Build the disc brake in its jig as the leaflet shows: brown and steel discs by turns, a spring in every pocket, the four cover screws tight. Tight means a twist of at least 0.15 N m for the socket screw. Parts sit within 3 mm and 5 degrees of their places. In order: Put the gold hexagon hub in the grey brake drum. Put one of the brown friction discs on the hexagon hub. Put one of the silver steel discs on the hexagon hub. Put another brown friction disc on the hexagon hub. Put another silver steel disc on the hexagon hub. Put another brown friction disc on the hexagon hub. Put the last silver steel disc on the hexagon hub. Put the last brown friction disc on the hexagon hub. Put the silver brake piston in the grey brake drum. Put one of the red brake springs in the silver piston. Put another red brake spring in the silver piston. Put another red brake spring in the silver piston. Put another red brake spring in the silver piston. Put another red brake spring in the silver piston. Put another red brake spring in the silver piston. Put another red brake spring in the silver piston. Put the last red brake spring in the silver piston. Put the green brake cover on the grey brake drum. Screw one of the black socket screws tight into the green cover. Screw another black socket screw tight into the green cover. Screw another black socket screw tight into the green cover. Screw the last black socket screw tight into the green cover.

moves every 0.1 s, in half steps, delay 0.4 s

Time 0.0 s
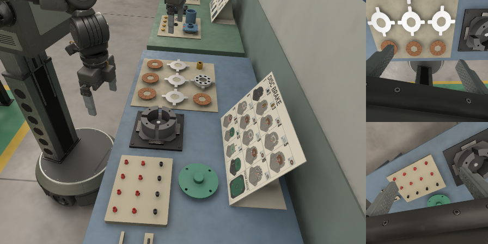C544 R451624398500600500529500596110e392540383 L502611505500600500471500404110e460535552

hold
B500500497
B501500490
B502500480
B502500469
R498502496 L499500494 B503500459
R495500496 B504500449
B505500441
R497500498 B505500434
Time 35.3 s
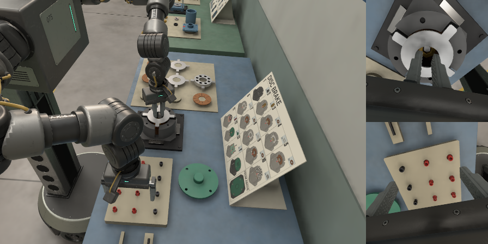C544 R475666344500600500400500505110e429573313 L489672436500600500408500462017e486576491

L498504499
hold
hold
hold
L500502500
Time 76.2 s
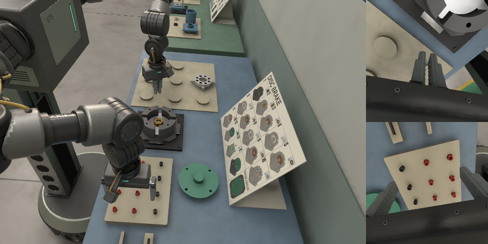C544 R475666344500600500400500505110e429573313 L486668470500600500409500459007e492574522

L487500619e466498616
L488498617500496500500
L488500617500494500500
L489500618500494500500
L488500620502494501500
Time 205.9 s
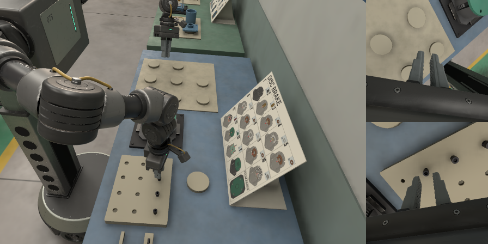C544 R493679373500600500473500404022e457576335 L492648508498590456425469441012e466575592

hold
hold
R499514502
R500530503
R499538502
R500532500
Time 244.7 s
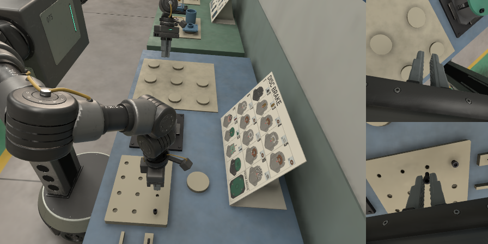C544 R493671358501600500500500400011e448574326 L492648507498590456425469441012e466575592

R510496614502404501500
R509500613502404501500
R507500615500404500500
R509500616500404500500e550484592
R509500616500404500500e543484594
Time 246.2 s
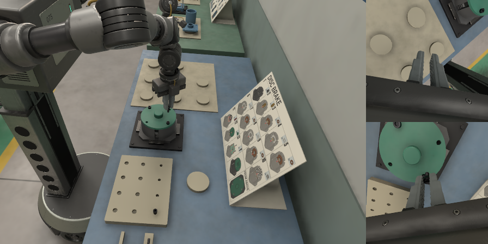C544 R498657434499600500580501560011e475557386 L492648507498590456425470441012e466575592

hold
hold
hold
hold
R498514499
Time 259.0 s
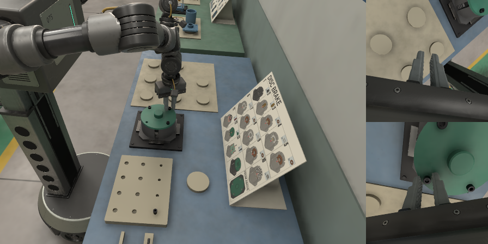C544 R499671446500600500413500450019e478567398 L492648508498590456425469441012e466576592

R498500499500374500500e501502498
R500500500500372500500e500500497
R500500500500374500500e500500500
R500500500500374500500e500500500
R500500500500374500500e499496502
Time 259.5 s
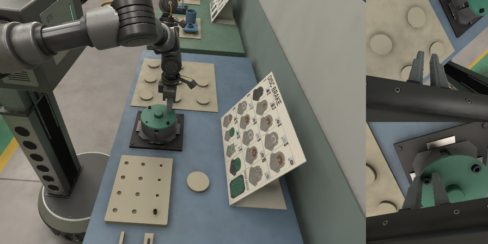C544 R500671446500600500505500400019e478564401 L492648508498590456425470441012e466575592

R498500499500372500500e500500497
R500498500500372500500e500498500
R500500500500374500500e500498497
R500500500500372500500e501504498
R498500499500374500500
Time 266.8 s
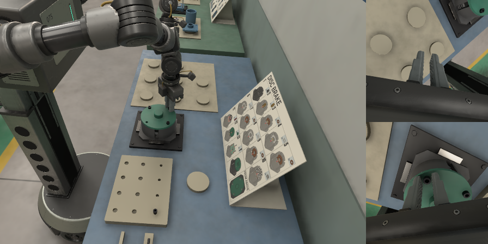C544 R500671446500600500565500424019e478564401 L492648508498590456425469441012e466575592

R500500500500374500500e501502496
R500500500500374500500e500500500
R498500499500380500481e500500500
R498500499500422500500
hold
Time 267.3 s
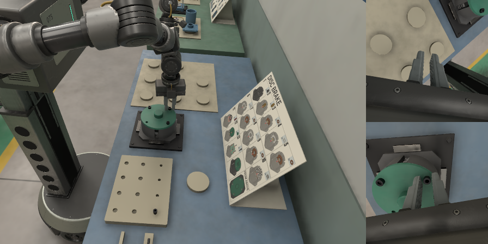C544 R500671446500600500597500522019e478564401 L492648508498590456425469441012e466576592

R500498500500494500500
hold
hold
R500498500500550500500
R500498500500598500500
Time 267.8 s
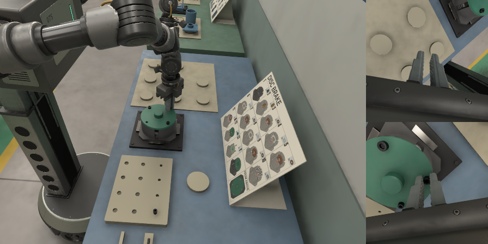C544 R499671446500600500562500579012e477563401 L492648508498590456425469441012e466576592

R500498500500624500500
R500498500500626500500
R500498500500628500500
R500498500500628500500
R500500500500628500500
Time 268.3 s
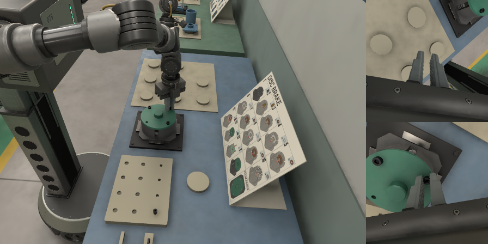C544 R499671446500600500588500547012e478566399 L492648508498590456425469441012e466576592

R500500500501626498500
R500498500501628498500e503524490
R500498500500626500500
R500498500500626500500e501506496
R500498500500626500500e500500500
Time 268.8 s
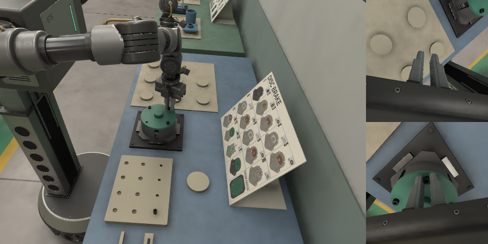C544 R500671446500600500581500442012e480574395 L492648508498590456425469441012e466575592

R500498500500626500500e500494497
R500498500500628500500e500500500
R500498500500626500500e500496497
R500498500500626500500e500502500
R500500500500628500500e500496497
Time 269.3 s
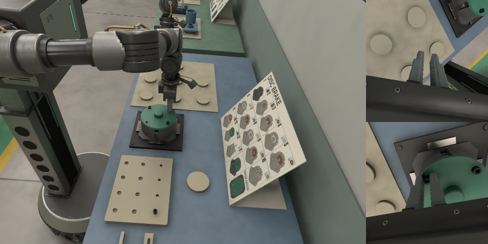C544 R500671446500600500485500401012e480578393 L492648508498590456425470441012e466575592

R500500500500628500500e500500500
R500500500500628500500e500498500
R500500500500626500500e500502500
R500500500500628500500e500500500
R500500500500628500500e500500500
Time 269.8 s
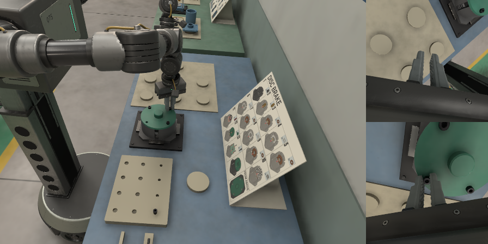C544 R500671446500600500405500468012e480578393 L492648508498590456425469441012e466575592

R500500500500628500500e500500500
R500500500500618500510
R500500500500578500507
R500498500500532500500e500500500
hold
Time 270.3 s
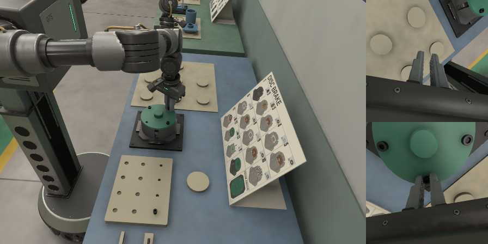C544 R499671446500600500429500570012e480578393 L492648508498590456425470441012e466575592

hold
hold
hold
hold
hold
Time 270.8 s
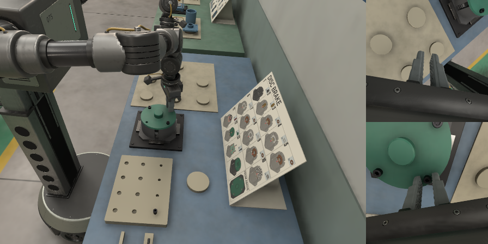C544 R500671446500600500467500594019e480579393 L492648508498590456425470441012e466575592

R500502500
hold
hold
R498500499
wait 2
R500500500500452500500
R500500500500404500500
R500498500500378500500e497472510
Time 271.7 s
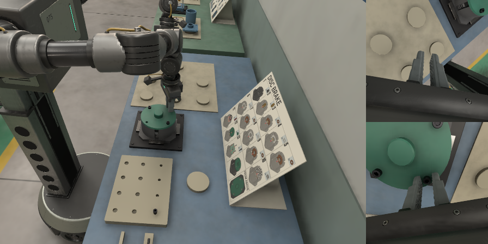C544 R499672446500600500467500594019e480579393 L492648508498590456425469441012e466575592

R500498500500376500500
R500498500500374500500e495464516
R500500500500376500500
R500500500500376500500
R500500500500374500500
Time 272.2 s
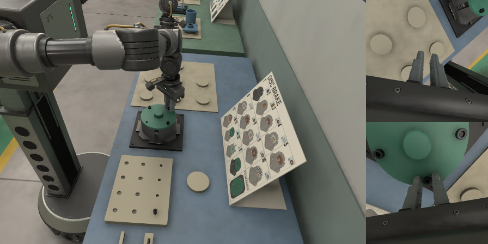C544 R499672446500600500425500566019e480576394 L492648508498590456425469441012e466575592

R500500500501374498500e492466517
R498498499501374498500
R498498499500374500500
R500498500500376500500e497488508
R500500500500376500500e500500500
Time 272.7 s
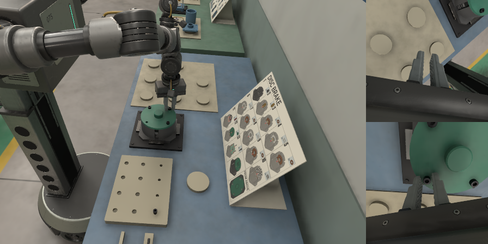C544 R499672446500600500407499464019e479569397 L492648508498590456425469441012e466575592

R500502500500374500500e502508497
R500500500500374500500e501504498
R500500500500376500500e501504498
R500498500500376500500
R500500500500374500500e500500497
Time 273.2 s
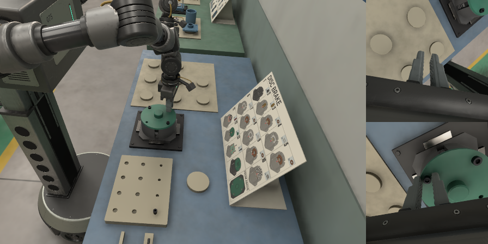C544 R499671446500600500488500401019e478564401 L492648508498590456425469441012e466575592

R500498500501374498500
R498502499500374500500e501504496
R500498500500376500500e501502498
R498500499500376500500e501502498
R500500500500374500500e500498500
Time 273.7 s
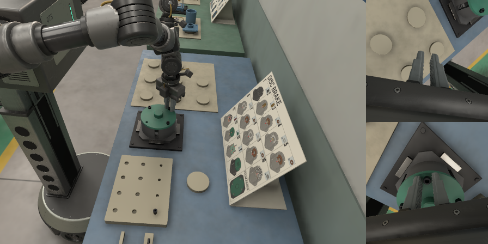C544 R500671446500600500582500443019e477564401 L492648508498590456425469441012e466575592

R500500500500382500481
R500500500500424500500e499498502
R501498498500468500500
hold
hold
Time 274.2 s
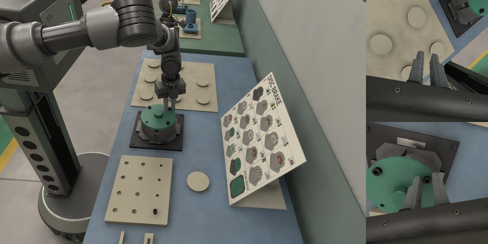C544 R499672446500600500589500546019e478564400 L492648508498590456425470441012e466575592

hold
R497500500500548500500
R497500500500598500500
R499500502500624500500
R499500502500626500500
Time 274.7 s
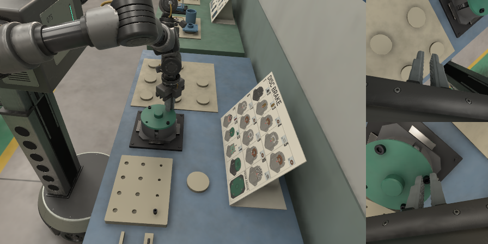C544 R500671445500600500568500573012e477564401 L492648508498590456425469441012e466576592

R500500500502628501500
R500500500502628501500
R500500500500626500500e505528484
R500500500500626500500
R500500500500626500500
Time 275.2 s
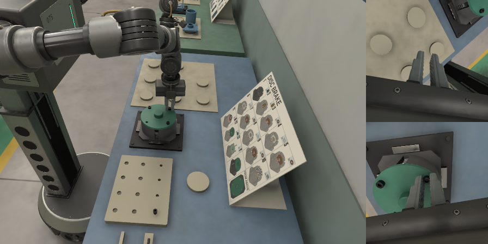C544 R499672445500600499600500496012e479569398 L492648507498590456425470441012e466576592

R500500500500626500500e503526490
R500500500500626500500e501508496
R500500500500626500500e500502500
R500500500500628500500e499496504
R501500498500628500500
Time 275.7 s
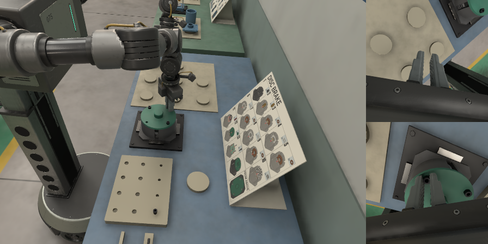C544 R499672446500600500542500409012e480577394 L492648508498590456425470441012e466575592

R501500498500626500500e500498500
R501500498500628500500e500500500
R501500498500628500500e499492504
R500500497500628500500
R500500497500626500500e500498500
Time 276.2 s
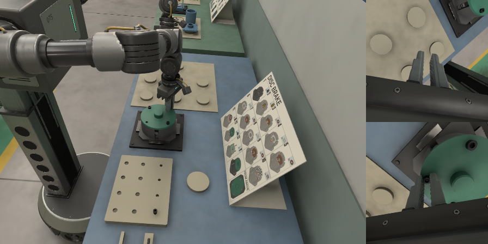C544 R499672446500600500439500421012e480578393 L492648508498590456425469441012e466576592

R500500497500628500500e500500500
R498500499500628500500e499492504
R498500499500628500500
R498500499500626500500e500504503
R498500499502620501510e500500500
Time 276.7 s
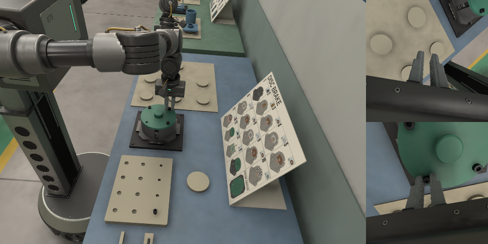C544 R500672446500600500402500519012e480579392 L492648508498590456425469441012e466575592

R500500500502578501507
hold
R500500500500506500500
hold
hold
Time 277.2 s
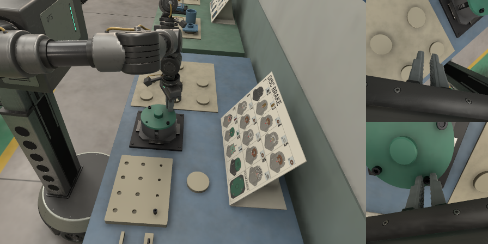C544 R499672446500600500468500595012e480579393 L492648508498590456425470441012e466575592

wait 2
R500476500
R499456494500498500500
R497456478500484500500
R496474454500466500503
R494490422500444500500
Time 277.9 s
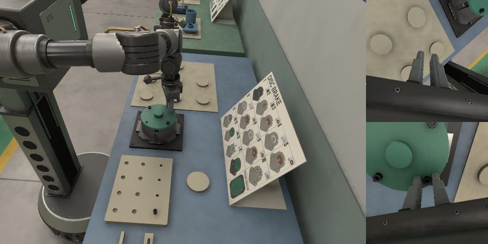C544 R499672446500600500474500597019e480579393 L492648508498590456425469441012e466575592

R494496400500426500500e482474418
R490500389499418502500e476470410
R490498386499416502500
R490498386500414500500
R492498390500414500500
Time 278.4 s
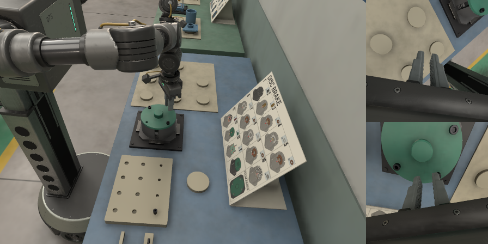C544 R499664437500600500454500589019e479572384 L492648508498590456425469441012e466575592

R490500389500416500500
R491500387500414500500e456482420
R491500387498414499500e454482426
R491500387498416499500
R490500389500416500500e448508424
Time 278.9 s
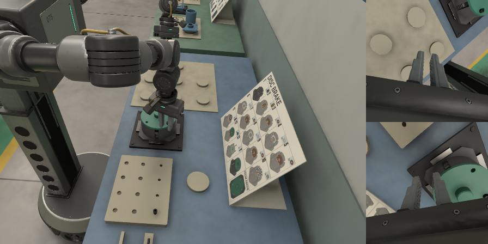C544 R497664409500600500407500536022e471567361 L492648508498590456425469441012e466576592

R491500387500414500500e445514424
R491500387498414499500e444522429
R491500387498414499500
R490502389498416499500e444520442
R492506393500418500500e450520451
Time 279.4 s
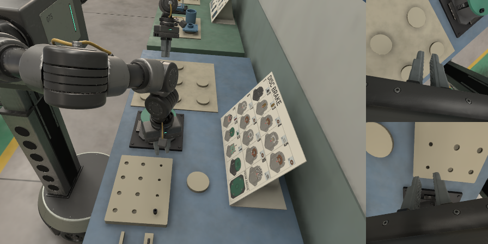C544 R495664381500600500407500464022e459564341 L492648508498590456425469441012e466575592

R492532405499428502500e464530462
R495558425498442499500e478546473
R497568458498466499500e492552484
R498562483e502544494
R500538497e506520502
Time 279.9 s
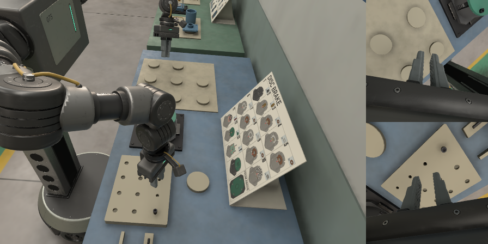C544 R492665353500600501454501411022e445569325 L492648508498590456425469441012e466575592

R502518501e505506504
Re503504502
R499500502
hold
hold
